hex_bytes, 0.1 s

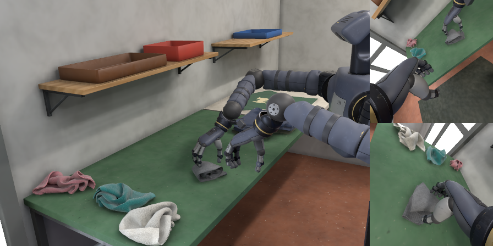R 64 593 1262, -5 100 -3, -92 -6 -39, 72, tips 15 3 125, 21 90 126, 4 90 126, -13 91 122, -28 92 108. L 158 454 932, 0 100 0, 77 0 -64, 52, tips 15 -13 124, 21 -80 125, 4 -80 125, -13 -81 122, -27 -83 109. Base. Camera 647, -2 32 95, 100 5 0

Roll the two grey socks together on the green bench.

8027D97F28188078002A08007EE80080081480080081380080081480080080080080080080080080080075B800800800800800800800800800800800800800800800800800800
